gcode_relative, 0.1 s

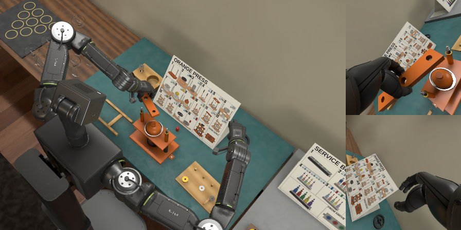R 560 -315 376, 35 24 -91, 74 52 42, 30, tips 12 18 105, 20 60 105, 6 61 105, -9 34 56, -18 33 50. L 469 78 300, -2 3 -100, -94 34 3, 30, tips 12 -18 104, 17 -61 105, 3 -61 105, -10 -61 102, -24 -56 92. Base. Camera -142 -567 1622, 41 32 -85, 68 -73 5

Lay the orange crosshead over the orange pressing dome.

T2 G91 G1 X-4.3 Y-14.8 Z-6.1 A0.0 B0.0 C3.7 S15.5
